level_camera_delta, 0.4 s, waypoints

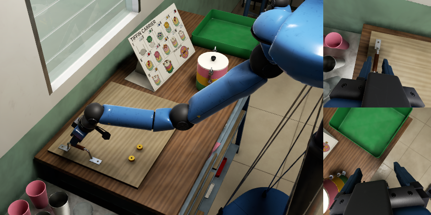R 512 1045 1709, -13 91 40, 95 0 31, 94. L -341 1160 1060, -45 86 22, 44 0 90, 33. Base. Camera 2122, 0 68 73, 100 0 0

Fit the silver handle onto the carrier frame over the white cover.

R501500500 L499544500500500500500 B500500500
